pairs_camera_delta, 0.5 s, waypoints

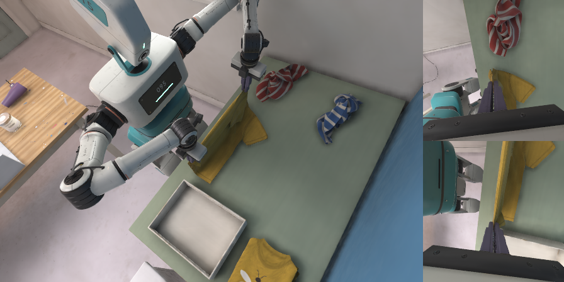R -78 66 963, 1 37 93, 82 54 -22, 4. L 146 -228 1078, 4 39 92, 82 52 -26, 4. Base. Camera 1004, -20 -49 -85

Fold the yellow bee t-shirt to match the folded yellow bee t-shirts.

R: position x=+31 y=+25 z=+4 rotation rx=+7.0 ry=-9.2 rz=+3.7 grip=-1 | L: position x=+31 y=+24 z=+3 rotation rx=+5.2 ry=-7.1 rz=+2.8 grip=-1 | base forward=+0 left=+0 turn_left=+0.0
